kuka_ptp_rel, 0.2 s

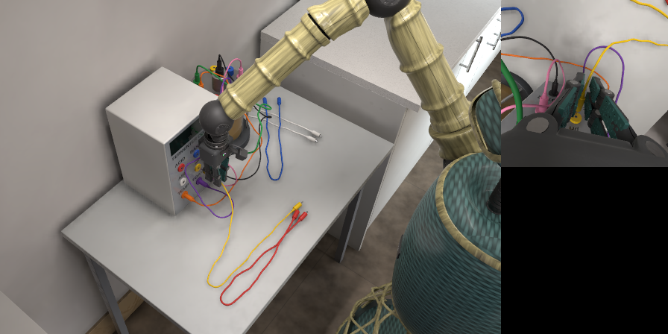R joints 145 9 27 104 -32 -49 58, 721 -61 136, 4 -1 -100, 31 95 0, 12. Torso joints 459. Base. Camera 357 805 1283, 19 -62 -76, -95 -31 2

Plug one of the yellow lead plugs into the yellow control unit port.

PTP_REL {A1 -0.26, A2 0.03, A3 -0.03, A4 -0.60, A5 0.07, A6 -0.30, A7 -0.32}
GRIP(0.3)
